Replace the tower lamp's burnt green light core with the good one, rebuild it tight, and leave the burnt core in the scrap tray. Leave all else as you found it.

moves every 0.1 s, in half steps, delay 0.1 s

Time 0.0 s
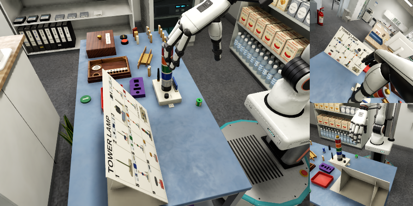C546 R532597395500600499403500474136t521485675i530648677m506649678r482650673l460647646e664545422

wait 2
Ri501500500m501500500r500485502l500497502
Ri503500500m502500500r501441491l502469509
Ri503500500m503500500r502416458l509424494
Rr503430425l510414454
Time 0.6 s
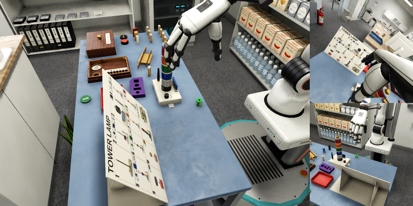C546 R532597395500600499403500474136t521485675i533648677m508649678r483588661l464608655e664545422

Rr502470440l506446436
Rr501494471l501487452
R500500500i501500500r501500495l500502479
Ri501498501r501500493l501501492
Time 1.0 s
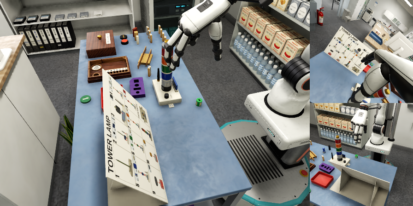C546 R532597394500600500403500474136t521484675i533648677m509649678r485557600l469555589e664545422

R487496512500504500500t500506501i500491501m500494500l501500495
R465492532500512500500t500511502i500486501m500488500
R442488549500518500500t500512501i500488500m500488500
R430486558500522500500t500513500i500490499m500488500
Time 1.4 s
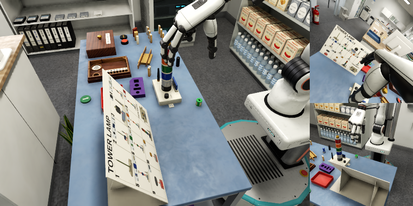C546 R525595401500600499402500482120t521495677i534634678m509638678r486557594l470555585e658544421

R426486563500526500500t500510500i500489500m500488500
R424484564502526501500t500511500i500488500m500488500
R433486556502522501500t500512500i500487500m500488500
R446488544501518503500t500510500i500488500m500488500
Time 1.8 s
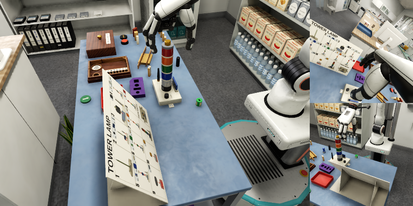C546 R509592414501600499400501500091t522509677i534620678m509623678r486557594l470555584e643544420

R469492527503512503500t500510500i500488500m500488500
R490496511t500510500i500488500m500488500
R499498502501500503500t500510500i500488500m500488500
Rt500510500i500488500m500488500
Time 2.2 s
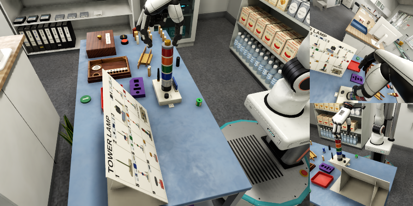C546 R504591417501600500400501505066t522520677i534606678m509610678r486557594l470555584e639544420

Rt500510500i500488500m500488500
Rt500510500i500495500m500488500
Rt500511500i500495500m500495500
Rt500503500i500498500 B497494500
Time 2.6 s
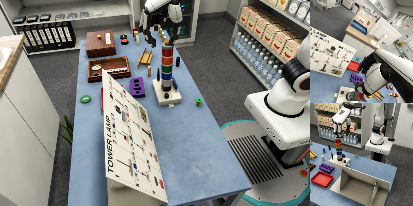C546 R504591417500600500400500505038t522534677i534594678m509594678r486557594l470555584e639544420

Rt501514497i499490498m500492498r500500497l500500498 B491482499
Rt500503500i500499500m500497500r499500500l501500500 B484468499
R504498508t500508498i500497499m500497499r500500499 B479458499
Rt501520494i499492497m500492496r500501497l500501498 B476453499
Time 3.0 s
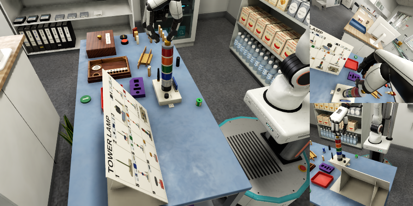C546 R507591431500600500400500505026t522542676i533589678m509590677r486557593l470555584e642544433

Rt499499501i500503501m500502501r500500501l500500501 B476453499
Rm500504502r500500501l500500501 B480460499
Ri501508502 B486472499
B493486499
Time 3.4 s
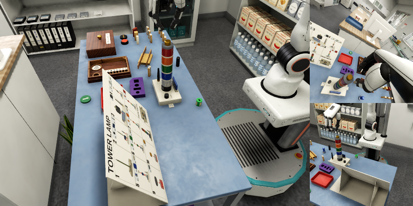C546 R511591451500600499400500506028t521542677i533591678m509591678r486557594l470556584e646544453

hold
hold
hold
hold
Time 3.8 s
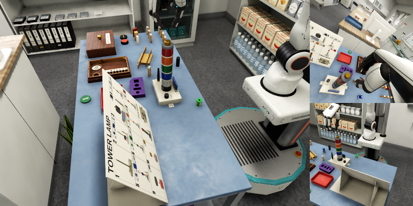C546 R511591451500600500400500506029t521541677i534592678m509592678r486557594l470556584e646544453

R504514484501500503500
R505530468500500506500
R507536462500500506500
R508534467500500506500
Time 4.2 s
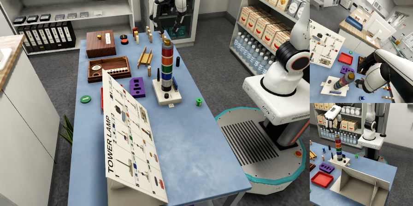C546 R512597446497600500400497506029t521541677i534592678m509592678r486557594l470556584e649544453

R505530474501500504500
R501528485
R500524494
R503520499
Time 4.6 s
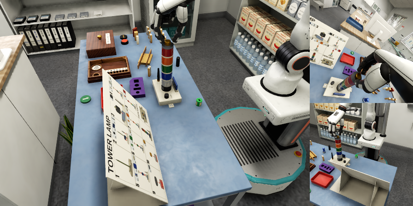C546 R512603442495600501400495506029t521541677i534592678m509592678r486557594l470556584e651544453

hold
hold
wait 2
R499496502
R497492503
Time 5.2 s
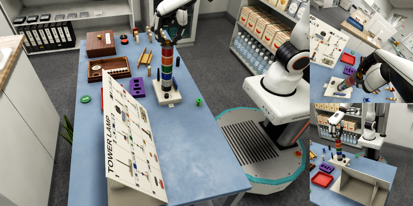C546 R512604442495600500400495506029t521541677i534592678m509592678r486557594l470556584e651544453

R484492503
R475496506
R473500526
R487500546t501506499
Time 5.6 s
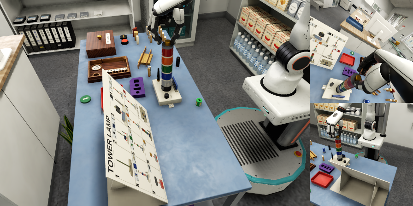C546 R509603443496600500400496506036t521534678i534592678m509592678r486557594l470556584e648544453

R534500542t499511498
R577498517t500507498
R557494478t500501500
R510498442t500499500
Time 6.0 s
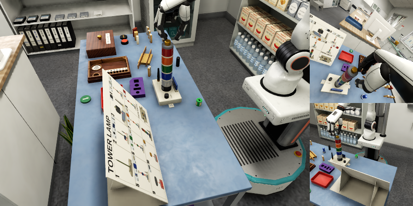C546 R517603450494600500400494506028t521543676i534594678m509592678r486557594l470556584e655544453

R498504416i501496500
R502512411t500499500i502494499
R467514452i501495499
R431514496i500499500m501489497
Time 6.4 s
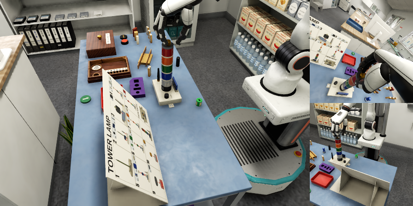C546 R515602435494600501400494507031t521542676i534591678m509598679r486557594l470556584e655544453

R449504535i500501500
R492500552m500499500
R505496562i500501500
R502498565t491502499m500501500
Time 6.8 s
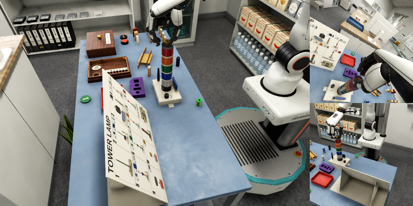C546 R508603443496600500400496506037t530533678i534591678m509591678r486557594l470556584e646544453

R535498551t489510498m500501500
R573496520t495509498
R555496477t500502500
R509498441t502499500
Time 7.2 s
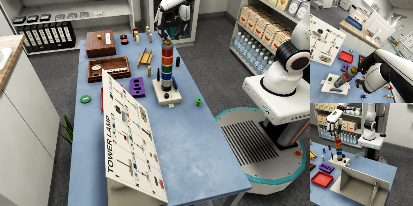C546 R517602449493600500400493506028t519543676i533593678m509592678r486557594l470556584e657544453

R498504416i501498500
R504512412
R467518450i501497500
R429518496i500499500m501490498
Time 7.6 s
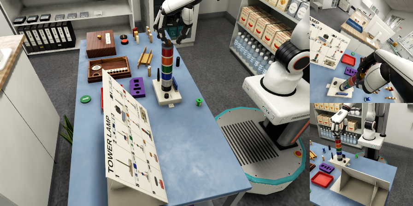C546 R513602435494600501400494507030t521541676i534591678m509594678r486557594l470556584e652544453

R447506534i500501500
R492500552t500500501m500499500
R505496562m500501500
R502498565t491502500
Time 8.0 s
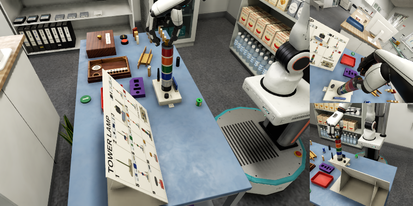C546 R508603443496600500400496506037t529533678i534592678m509591678r486557594l470556584e646544453

R535498549t490510498
R574496518t496508498
R555496477t500502499
R509498441t502499500
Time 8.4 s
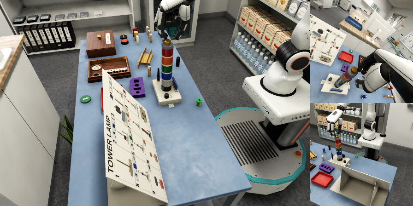C546 R517603450494600500400494506029t519542676i534594679m509592678r486557594l470556584e655544453

R498504416i501496499
R502512411i501492498
R468510452i500492498
R428512493i500499500m500488498
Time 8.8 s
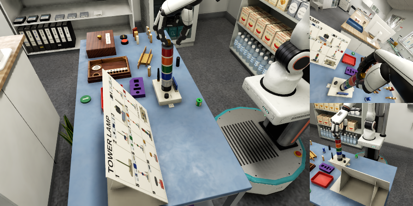C546 R513603435494600501400494506030t521541677i534590677m509594678r486557594l470556584e652544453

R438504512i500501501
R476500506m500499500
Rm500501500
R502498501
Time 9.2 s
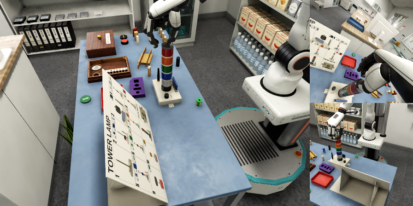C546 R506603436496600500400496506028t521541677i534592678m509590678r486557594l470556584e644545452

hold
hold
R511498523
R518498549
R507498562
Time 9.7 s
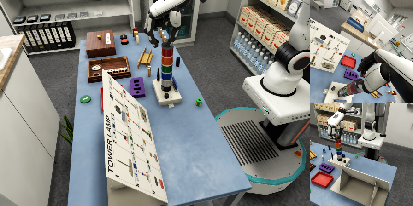C546 R507603439495600500400495506028t527542677i534592678m509591678r486557594l470556584e646544453

R501498566t490501500
R535496551t488510498
R576496519t495509498
R555496477t500502500
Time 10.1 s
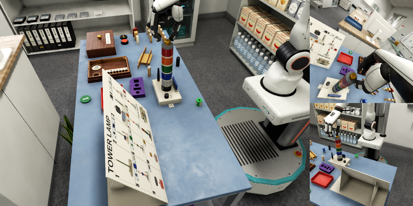C546 R510603449495600500400495506030t520540677i534592678m509592678r486557594l470556584e650544453

R510498442t503500500
R498504416t503499500
R502512411i501492498
R468510452i500491498
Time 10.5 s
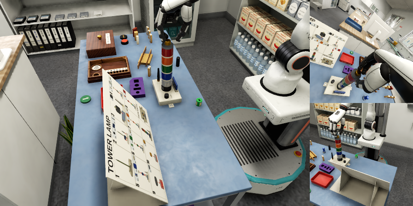C546 R516602440493600501400493507034t521542676i534594679m508601680r486557594l470556584e655544453

R431512496i500498499m501488497
R447504536i500501500
R492500552i500502501m500499500
R505494562m500501501
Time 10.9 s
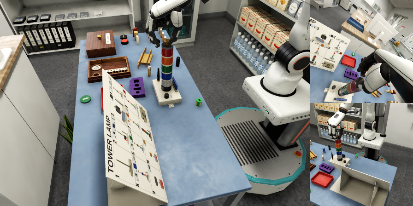C546 R507604438496600501400496506028t523541676i534590677m509590677r486557594l470556584e645544452

R502496565t491501500
R535498551t489509499
R575498521t495509499
R555496477t500502500
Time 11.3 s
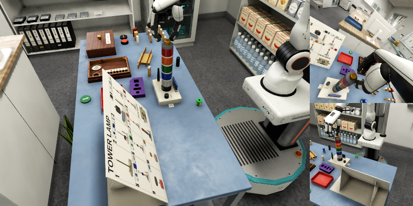C546 R513603450495600500400495506029t520541677i534592678m509591678r486557594l470556584e655544453

R509496441t502500500
R497502416i501495499
R504508412i501490498
R469508450i500490498
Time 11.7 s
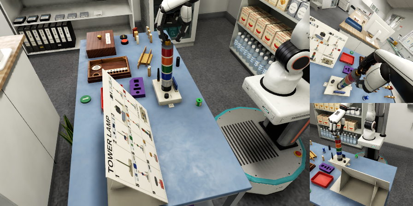C546 R516602442494600501400494507033t521542677i534598679m508596679r486557594l470556584e655544454

R431512496i500499500m500488497
R448506537
R497500548m500500499
R526492533499510504500i500501500m500501500
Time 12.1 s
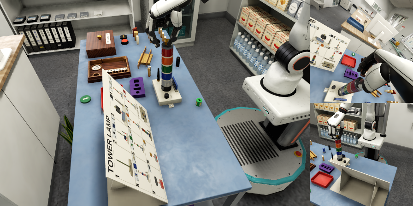C546 R507603439496600500400496506028t527541677i534591678m509590678r486557594l470556584e646544452

R532494518501524503500t492501499
R520496503502540501500t494503499
R507498498502556501500
R499498496502566501500t501500500
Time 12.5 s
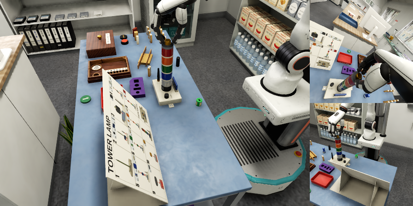C546 R512603443495600501404495529029t520541677i534591678m509591678r486557594l470556584e650544452

R497498497503574499500
R497498497503584499500
R497498497503586499500
R496500499503582499500
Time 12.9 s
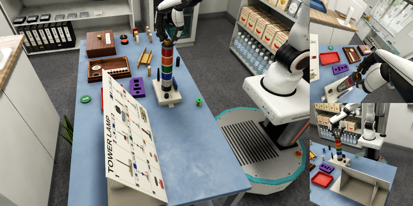C546 R512602442496600503436495577029t521541677i534591678m509591678r486557594l470556584e636546447

R496502499503578499500
R496502499501570496500
R498500499501564496500
R500502500501550498500
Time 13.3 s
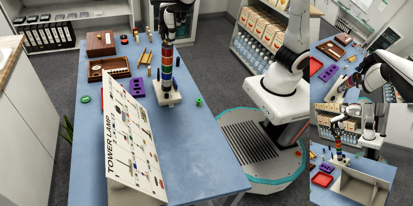C546 R512602442498600505488495599029t521541677i534591678m509591678r486557594l470556584e616554440

R501504498501524498500
R502500501
hold
hold
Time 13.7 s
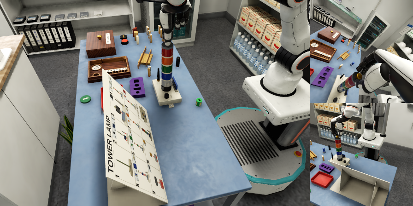C546 R511602442500600505504495600029t521541677i534591678m509591678r486557594l470556584e612557438

hold
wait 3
R504498501t500505500i500495500m500496500
R504498499
Rt500505500i500494500m500495500
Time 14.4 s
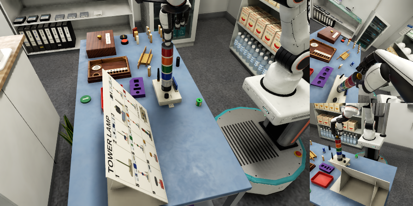C546 R512603442500600505504495600027t521542677i534590678m509591678r486557594l470556584e611557438

R502498501t500504500i500494500m500495500
Rt500499500i500499500
Rt500501500i500497499m501500500
Rt500505498i499496498m500499499l500500499
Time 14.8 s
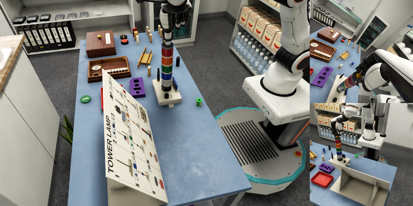C546 R512602442500600505504495600019t521545677i534586678m509586678r486557594l470556584e611557438

Rt501509498i499494499m500498499r500500496l500500496
Ri499495499l501501496
R502498501500498500500m500497499r500500496l501501496
R502498501500488500500r500500496l501501496
R502498501500474500500i499495498r500500496
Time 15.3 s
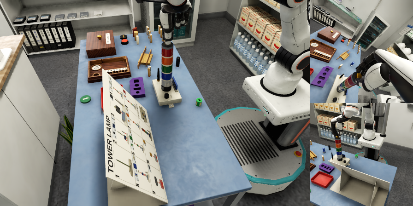C546 R512602442500600505503495600016t521547676i534585679m509585678r486557589l470557580e613556438

R504498501500456500500r500501496l500501497
R504498501498440499500t501508497i499494498m500497498r499501496l500501497
R504498501497430501500t501510497r499501496l500501497
R504498501499426502500r499501496l500501497
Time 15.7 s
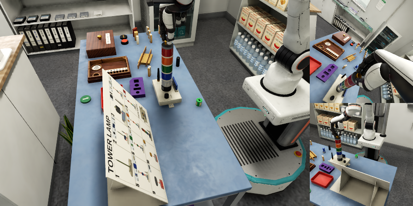C546 R512602442500600505466495594016t522547676i534585678m509584677r486558584l470558575e627549444

R504498501499422502500
R506498502497420501500t500509498r500502498l500501498
R506498502497422503500
R506500502497426503500
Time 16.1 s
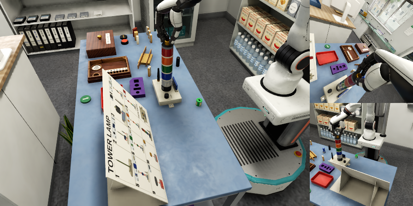C546 R512602442499600504424496565015t522548676i534585678m509585677r486559581l469559573e640545449

R505500504497434503500t501508498m499496499r499502499
R503500503497444503500
R503500503497450501500
R503502503497454501500
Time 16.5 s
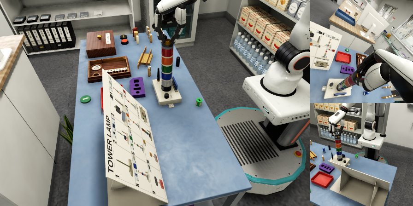C546 R512602442496600502402496519015t521548676i534585678m508585677r485561580l469559572e650544453

R503502503497456501500
R503502503497458501500
R503502503498458499500
R503502503498458499500
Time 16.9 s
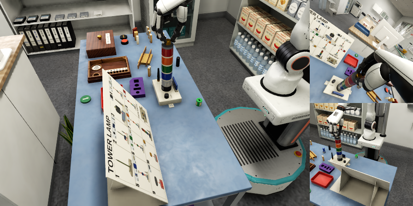C546 R512602442495600500401495485015t522548676i534585678m508585677r485561580l469559572e650544453

R501502503496456499500
R503502503497454497500
R503504503499450497500
R503504503498446499500
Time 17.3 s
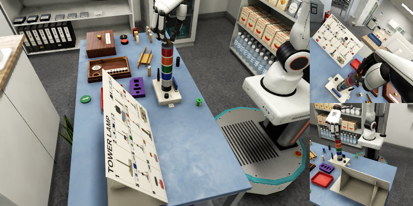C546 R512602442495600498412495453015t522548676i534585678m508585677r485561580l469559572e644544454

R503504503497442497500
R501504503498440495500
R501504503499436496500
R501504503499434497500
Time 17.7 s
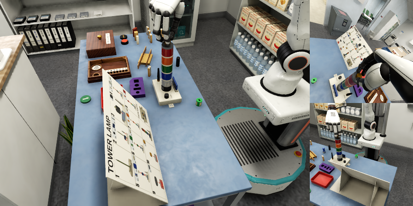C546 R512602443496600497444495417015t522548676i534585678m508585677r485561580l469559572e627548458

R501504503498434495500
R501504503499434496500
R502506501499436496500
R502504501499444496500
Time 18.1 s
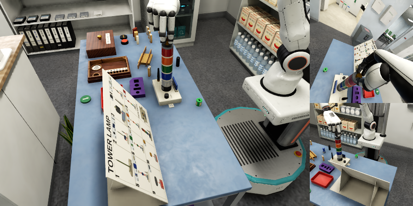C546 R511602443497600496485495401015t522548676i534585678m508585677r485561580l469559572e613555461

R502500501500466494500
R502494501
R504486501
R504480501t500503499i499497499m501499500r500500501l501499501
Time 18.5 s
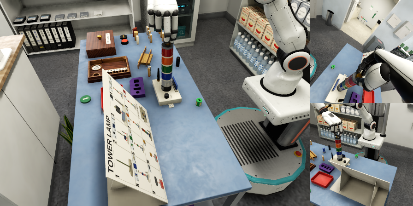C546 R511601443500600495512495401011t522550676i534582678m508584677r485561580l469559572e601563462

Rt500502499
R504490499m500497498r500499501l501499502
Rt500501500i500499500m500496498l501500501
Rt500502500r500500499
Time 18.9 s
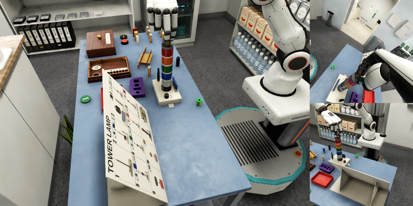C546 R511599443501600496512496401008t522553675i533580677m509586679r485560581l469558574e600564462

Rt500503500i500498500m500495498r500501499l500501499
Rt500504499i500498500m500494497r500501498
R503492499497502501500r500501499
R503492499497512501500t500497500i500503500m500498497r500499502l501499502
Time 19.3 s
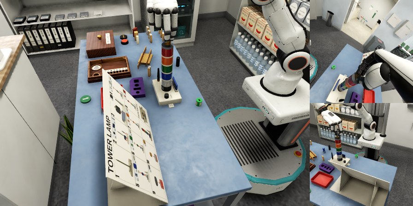C546 R511599443501600496511496401003t522557674i533578677m509585679r486561580l469559573e600563462

R504490499499524502500t499489502i500510501m500504499r500498506l501497507
R504498501502542501500t499485502i501513501m500510501r500498507
R504500501500556500500t499488502m500508501r500499505
R504500501499562502500r500500503l500500502
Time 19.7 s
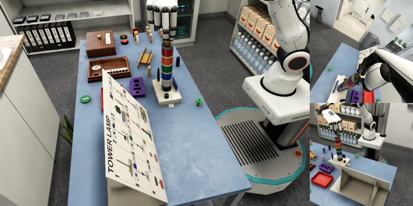C546 R512598443500600496493496400018t521548676i533587678m509588677r486559586l469556578e607558462

R504500501501566504500i500502500r500500503l501500502
R504500501501568504500r500500503l501500502
R504498501501566504500r500500503l501500502
R504500501502562505500r500500503l500500503
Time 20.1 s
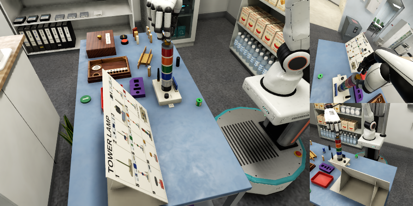C546 R512598442499600495442496419029t521541677i534592678m509592677r486559590l470556581e630547458

R504498499502560505500r500499502
R504498499502556505500r500499502
R502500501503552503500r500499501l501499501
R502500501503548503500r500499501
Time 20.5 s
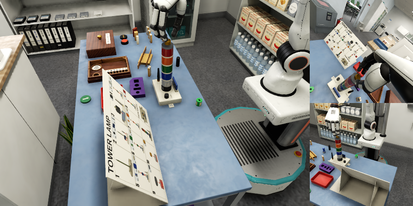C546 R512598442497600497415495447029t521541677i534592678m509592677r486558593l469556584e641545455

R501500498501546503500
R503500499501546503500
R502500501504544501500
R500498500504544501500
